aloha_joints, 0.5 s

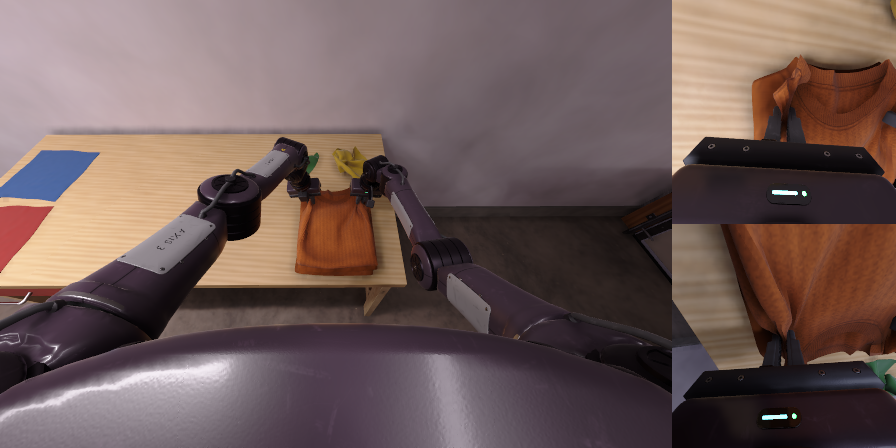R joints 41 -4 -8 39 -24 -68 -150, 656 -93 861, 16 14 -98, -3 99 14, 8. L joints 69 -5 -103 10 -55 12 111, 658 97 860, 16 -14 -98, -2 -99 14, 7. Torso joints 857. Base. Head 0 58. Camera 122 0 1554, 53 0 -85, 0 -100 0
[1.200, -0.095, -1.806, 0.167, -0.962, 0.201, 1.931, 0.07, 0.723, -0.072, -0.134, 0.676, -0.414, -1.186, -2.610, 0.07, 0.857, 0.000, 0.000, 0.000, 0.000, 1.014]

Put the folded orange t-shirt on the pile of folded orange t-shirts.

[1.190, -0.011, -1.716, 0.305, -0.965, 0.082, 1.921, 0.43, 0.714, -0.065, -0.144, 0.669, -0.403, -1.170, -2.610, 0.43, 0.856, 0.000, 0.000, 0.000, 0.000, 1.014]
